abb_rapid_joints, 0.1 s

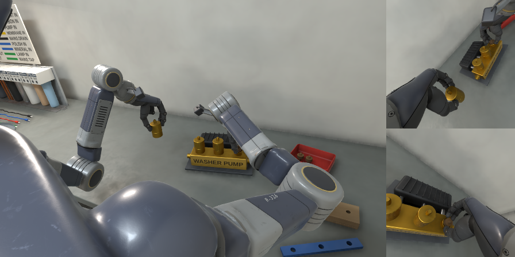R joints 14 74 -74 70 40 -76 53, 639 -39 88, 0 0 -100, 100 0 0, 21, tips 15 29 124, 24 65 125, 6 65 125, -10 40 66, -22 39 60. L joints 25 51 -21 102 27 -110 4, 532 222 177, 0 0 -100, -99 17 0, 30, tips 15 -24 124, 24 -70 125, 6 -69 125, -10 -43 56, -22 -42 51. Torso joints 589. Base. Camera -1 -334 594, 69 51 -51, 54 -84 -11
T_ROB_R: MoveAbsJ [14.0,74.4,-74.1,69.6,40.2,-75.8,53.3], vmax, fine, tool0;
T_ROB_R: g_MoveTo 20.7;
T_ROB_R: Set_thumb [15.0,29.4,124.2];
T_ROB_R: Set_index [24.0,65.2,125.1];
T_ROB_R: Set_middle [6.1,65.0,124.9];
T_ROB_R: Set_ring [-9.7,39.8,65.8];
T_ROB_R: Set_little [-21.5,38.7,59.6];
T_ROB_L: MoveAbsJ [24.6,50.8,-21.5,101.9,27.2,-109.7,3.7], vmax, fine, tool0;
T_ROB_L: g_MoveTo 30.3;
T_ROB_L: Set_thumb [15.5,-24.0,124.0];
T_ROB_L: Set_index [24.4,-69.8,125.3];
T_ROB_L: Set_middle [5.9,-68.7,125.5];
T_ROB_L: Set_ring [-9.9,-43.1,55.8];
T_ROB_L: Set_little [-22.0,-42.2,51.1];
Set_torso [589.3];
Set_base [0.0,0.0,0.0];

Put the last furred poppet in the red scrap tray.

T_ROB_R: MoveAbsJ [13.9,74.3,-74.1,69.6,40.0,-75.6,53.5], vmax, fine, tool0;
T_ROB_R: g_MoveTo 14.6;
T_ROB_R: Set_thumb [15.0,30.9,124.3];
T_ROB_R: Set_index [24.0,61.2,125.1];
T_ROB_R: Set_middle [6.1,60.9,124.9];
T_ROB_R: Set_ring [-9.7,39.8,65.7];
T_ROB_R: Set_little [-21.1,39.1,59.3];
T_ROB_L: MoveAbsJ [24.6,50.8,-21.4,101.9,27.3,-109.8,3.7], vmax, fine, tool0;
T_ROB_L: g_MoveTo 15.4;
T_ROB_L: Set_thumb [16.5,-39.1,120.0];
T_ROB_L: Set_index [23.0,-61.7,123.2];
T_ROB_L: Set_middle [5.8,-61.8,123.4];
T_ROB_L: Set_ring [-9.9,-43.3,55.5];
T_ROB_L: Set_little [-21.4,-41.8,51.1];
Set_base [0.1,0.0,0.0];
